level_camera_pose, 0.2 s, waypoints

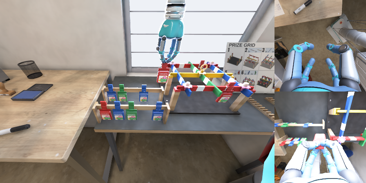R 111 137 381, -1 100 -1, 70 0 -71, 6, tips 0 -9 122, 10 0 122, 0 10 122, -10 0 122. L -393 62 11, 0 100 0, 82 0 58, 48, tips 0 31 123, 31 0 123, 0 -31 123, -31 0 123. Base. Head -32 38. Camera 1143, 0 62 79, 100 0 0
R528534345499600499570500429006t500500500i500500500m500500500r500500500 L402515253500600500582500558048t500500500i500500500m500500500r500500500 B500500500 E500500

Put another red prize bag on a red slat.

R539527341499600497570499428000t500515491i480500487m500480487r521500486 Li500500501
